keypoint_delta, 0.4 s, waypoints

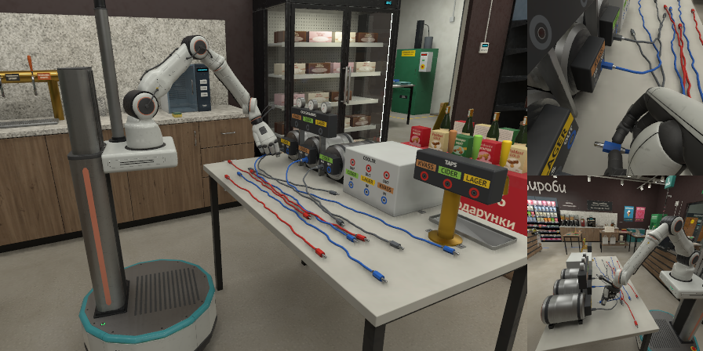R 61 499 1853, 29 88 38, 31 29 -90, 0, tips 22 50 154, 26 80 156, 9 64 89, -14 61 79, -31 59 72. Base. Camera 1362, 0 32 95, 100 1 0

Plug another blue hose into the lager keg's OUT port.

R516500510501501496499499504t506528484i506473482m500500500r500500499l500500500 B500500500
